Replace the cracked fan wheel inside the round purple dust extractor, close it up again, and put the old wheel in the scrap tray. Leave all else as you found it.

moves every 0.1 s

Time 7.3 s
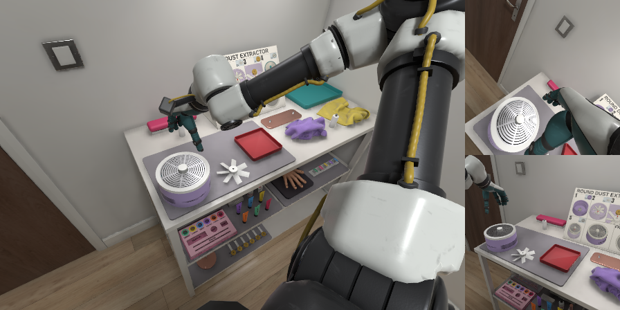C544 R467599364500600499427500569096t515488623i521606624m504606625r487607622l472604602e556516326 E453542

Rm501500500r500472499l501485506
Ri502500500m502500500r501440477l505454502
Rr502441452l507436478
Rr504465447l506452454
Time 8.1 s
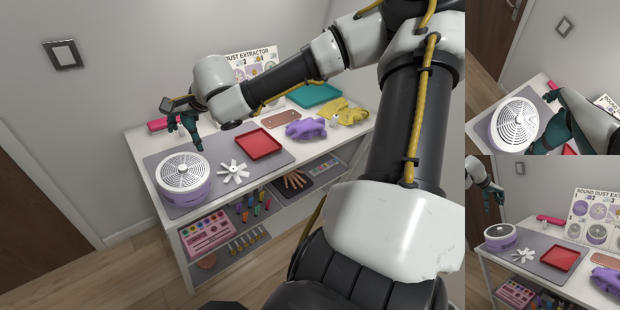C544 R467599364500600499427500569096t515488623i523606624m506606625r490540567l479538562e556516326 E453542

R499501500500501500500l501500498
R498505502500503500500l500501498
R496511505501506499500
R494516506501508499500
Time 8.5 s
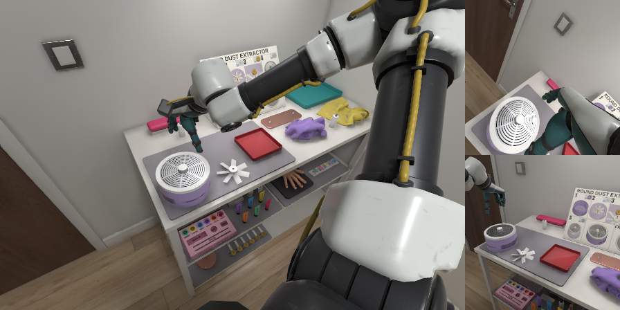C544 R467601366500600500430501572096t515488623i523606624m506606625r490540566l479539560e553516327 E453542

R492520505501508500500
R490522503501507500500
R490523500501506500500
R491521498500505501500
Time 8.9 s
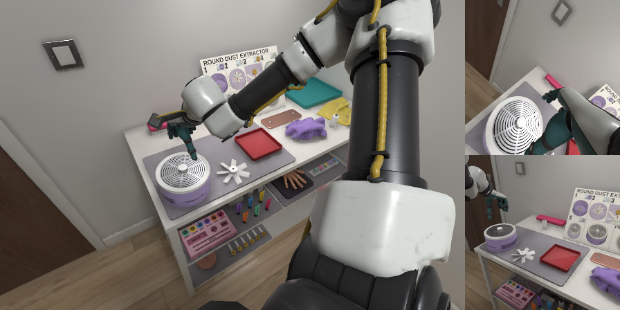C544 R463610367501600501437500578096t515488623i523606624m506606625r490540566l479539560e543515330 E453542

R493518497
R496511497500502501500
hold
hold
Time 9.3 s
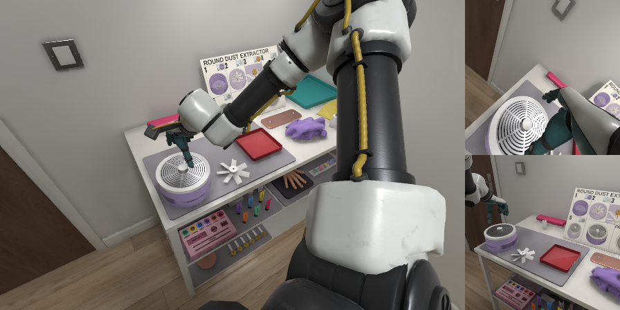C544 R461616367500600500440500580096t515488623i523606624m506606625r490540566l479539560e538516332 E453542

hold
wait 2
R499497498
R499497497
hold
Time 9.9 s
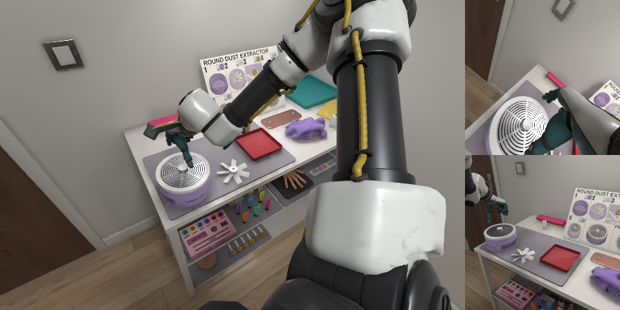C544 R461615366500600500440500580096t515488623i523606624m506606625r490540566l479539560e538516332 E453542

R500498498
hold
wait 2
R501497500
R502495502501501500500
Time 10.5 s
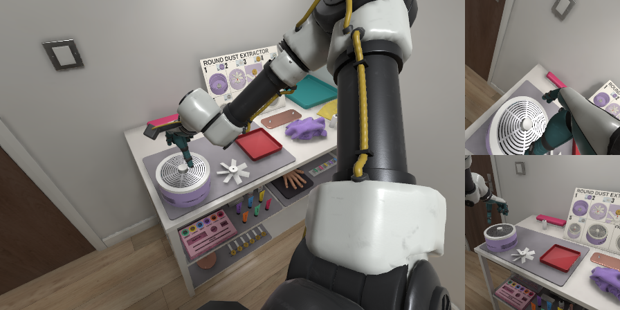C544 R462615367500600500440500580096t515488623i523606624m506606625r490540566l479539560e538516332 E453542

R505493506502501501500
R507490510503501501500
R510488514504502501500
R513486516506503501500
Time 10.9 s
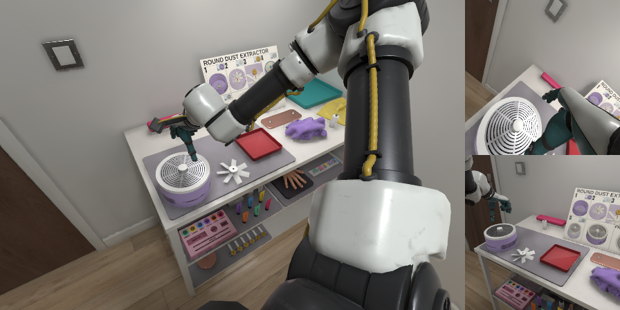C544 R465612372499600505442496581096t515488623i523606624m506606625r490540566l479539560e543517331 E453542

R516484518506503501500
R518484519506503501500
R521484520506504501500
R523485520507504501500
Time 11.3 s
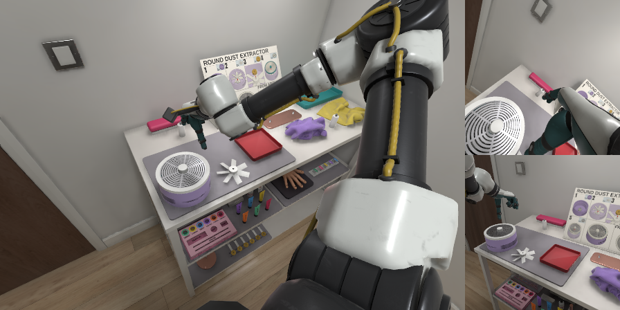C544 R472606380498599513446488583096t515488623i523606624m506606625r490540566l479539560e555524330 E453542

R525486519506504500500
R526488518505504499500
R526491516504505499500
R525495512503504499500
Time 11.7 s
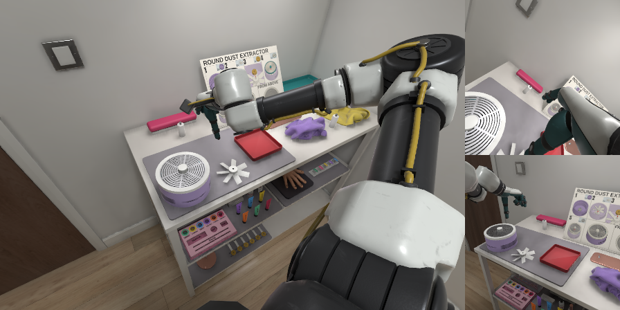C544 R482602387499598519451483585096t515488623i523606624m506606625r490540566l479539560e567536328 E453542

R523499509501503499500
R520503506500502498500
R517506503499501498500
R512508499497500498500
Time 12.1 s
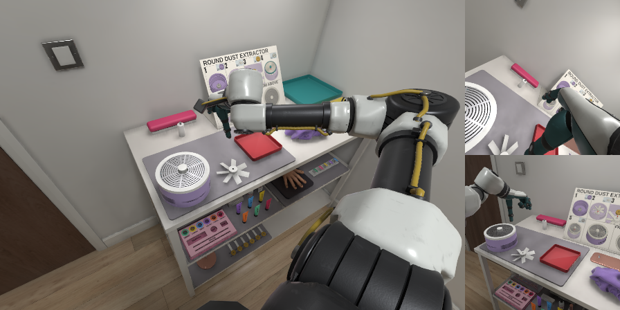C544 R490604390501598518452485587096t515488623i523606624m506606625r490540566l479539560e575555326 E453542

R507511496496498498500
R502512494496496498500e496552494
R497513491495495499500e491557494
R492512489495493499500
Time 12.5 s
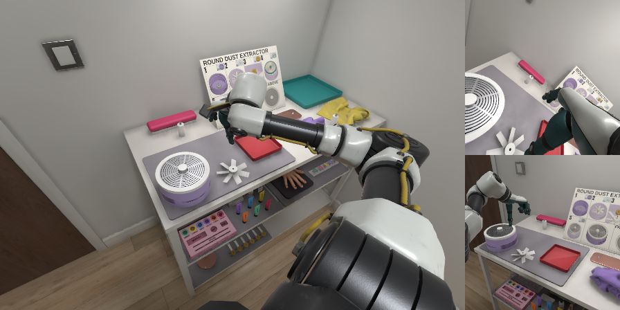C544 R491610387502599512447491585096t515488623i523606624m506606625r490540566l479539560e574576323 E453542

R489511488495492499500
R485510487495491499500
R483508486495491500500
R481506486496491500500
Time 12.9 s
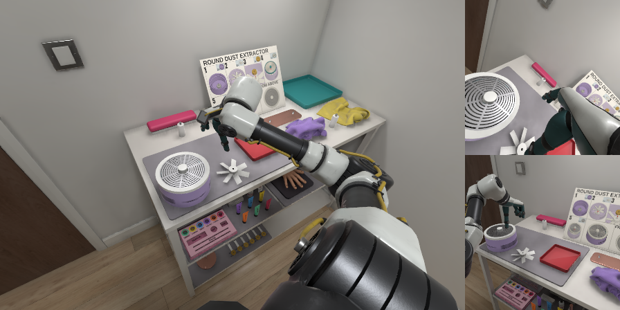C544 R485614382501600505437497578096t515488623i523606624m506606625r490540566l479539560e566593322 E453542

R482505487496491500500
R482504487497491500500
R484502488498491501500
R486500489498493501500
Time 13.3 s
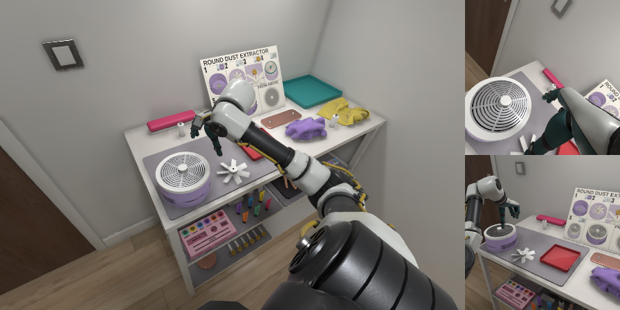C544 R479616377500600502428499570096t515488623i523606624m506606625r490540566l479539560e557603320 E453542

R489499491498495501500
R492499494499496500500
R495499496
R498499498500499500500
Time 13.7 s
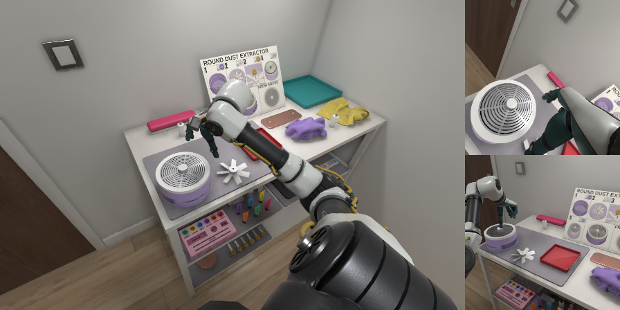C544 R476616375500600500425500567096t515488623i523606624m506606625r490540566l479539560e553606320 E453542

hold
hold
hold
R493498495500503500500t500506501i501490501m500493500
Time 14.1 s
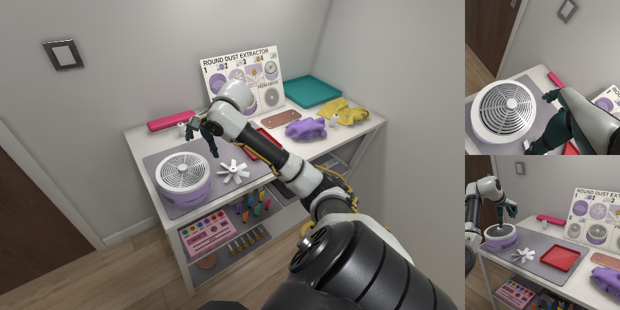C544 R476616376500600500425500567096t515488623i523605624m506606625r490540566l479539560e553606320 E453542

R485498490500505500500t500512501i501485501m500488500
R474500484500507500500t500513501i500486501m500488500
R468503480500509500500t500513500i500489500m500488500
R469508480500509500500t500512500i500488500m500488500
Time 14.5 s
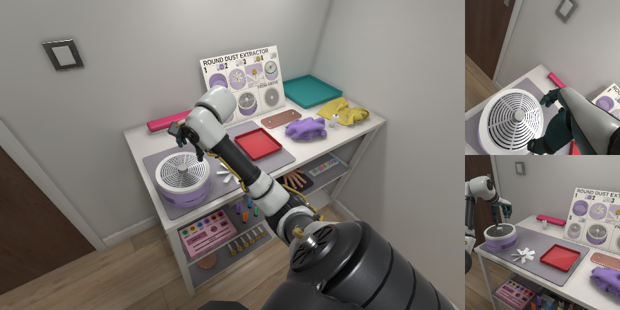C544 R466617370499600500433500574071t515503624i524587626m506591625r490540566l479539560e534618314 E453542

R475512483500509499500t500513500i500489500m500488500
R486512489500508499500t500513500i500489500m500488500
R494509494500506499500t500510500i500495500m500490500
R499506498t500503500i500496500m500495500
